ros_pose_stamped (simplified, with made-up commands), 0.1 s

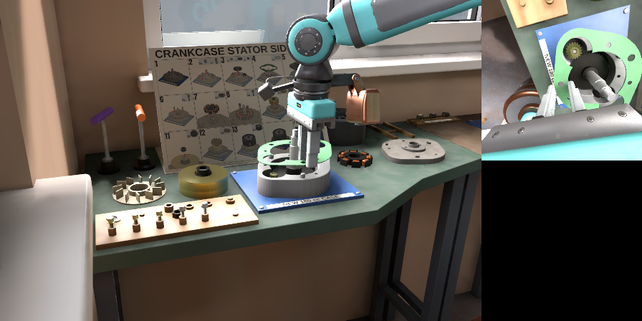R 599 -123 88, 0 0 -100, 44 -90 0, 24. Base. Camera 611 690 396, 14 -92 -36, -99 -14 -1
pose: {position: {x: 0.5985, y: -0.1234, z: 0.0881}, orientation: {x: -0.975, y: -0.223, z: 0.000, w: 0.002}}
gripper: {position: 0.0242}
base: {forward: 0.0000, left: 0.0000, turn_left: 0.000}

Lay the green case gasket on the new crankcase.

pose: {position: {x: 0.5990, y: -0.1230, z: 0.0809}, orientation: {x: -0.975, y: -0.224, z: -0.001, w: 0.002}}
gripper: {position: 0.0203}
base: {forward: -0.0001, left: 0.0000, turn_left: 0.000}
